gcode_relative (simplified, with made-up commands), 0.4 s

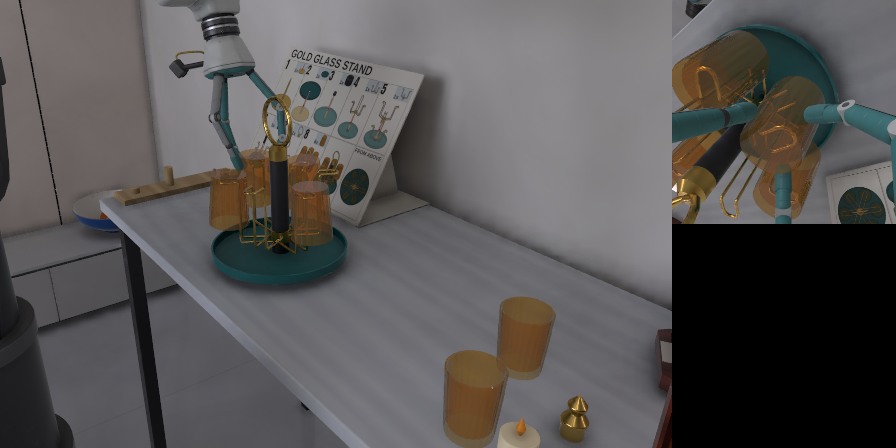R 573 38 146, -17 -29 -94, 99 -5 -16, 52, tips 0 -31 199, 22 13 199, -35 19 199. Base. Camera -291 -473 482, 84 34 -41, 38 -92 1

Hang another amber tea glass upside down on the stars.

G91 G1 X0.0 Y0.0 Z0.0 A0.0 B0.0 C0.0 S60.6
M100 (thumb) 0.0 -7.6 0.6
M100 (index) 6.0 4.0 0.0
M100 (middle) -7.2 5.8 0.7
